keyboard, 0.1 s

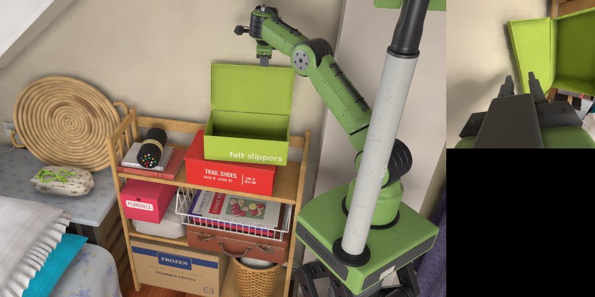R 144 598 1370, 8 82 57, -12 57 -81, 34. Camera 1819, 0 58 81, 100 0 0

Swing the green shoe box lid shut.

> f3 w2
